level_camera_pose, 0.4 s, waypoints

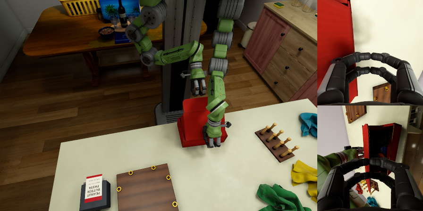R 200 698 600, 9 69 -72, -9 73 68, 0, tips 18 -8 131, 18 7 131, -18 6 132, -18 -7 131. L 253 838 386, 4 96 -27, 13 -27 -95, 0, tips 18 8 130, 18 -5 130, -18 -6 130, -18 7 130. Base. Camera 929, -2 79 61, 100 3 0
R550675400509569428491573568000t500500500i500500500m500500500r500500500 L563710346504596473513473405000t500500500i500500500m500500500r500500500 B500500500

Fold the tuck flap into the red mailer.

R550675399509569428492572569000t500502499i500495497m500494497r500505497 L563710347503597474512474404000t500498499i500502499m500502499r500497499
